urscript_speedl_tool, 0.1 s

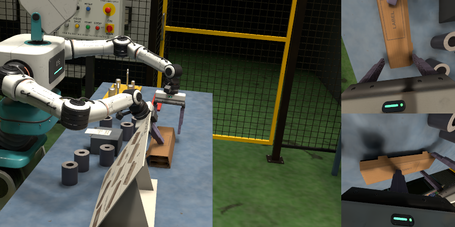R 19 758 1744, 46 80 38, 7 -46 88, 0. L 44 776 1914, -4 99 -11, -100 -3 8, 101. Base. Camera 825, 3 34 94, 100 -8 0

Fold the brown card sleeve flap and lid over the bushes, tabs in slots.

speedl(in_tool([-0.024, 0.013, -0.018, 0.00, 0.00, 0.00]), a=5) # right
rq_move(255) # right
speedl(in_tool([0.004, 0.017, -0.021, 0.00, 0.00, 0.00]), a=5) # left
rq_move(55) # left
set_base([0.000, 0.000, 0.00])
